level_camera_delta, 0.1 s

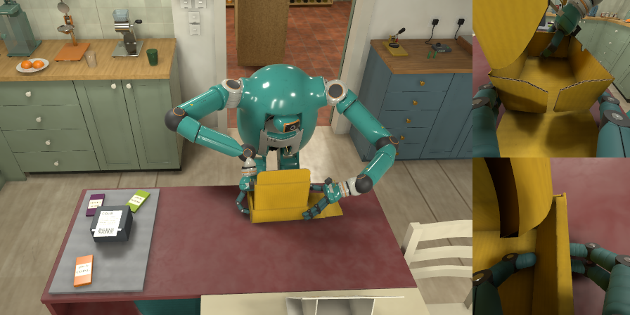R 75 1103 976, 13 79 -60, -99 7 -12, 37, tips 0 -28 130, 12 27 130, -12 25 130. L 267 1077 1017, -93 38 -1, -2 -2 100, 126, tips 0 77 145, 12 -78 145, -12 -80 144. Base. Camera 1113, 0 64 76, 100 0 0

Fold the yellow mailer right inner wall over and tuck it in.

R500505501500500500493t500507498i500498499m500497499 L498501500500501500498t500496502i500507503m500501501 B500500500
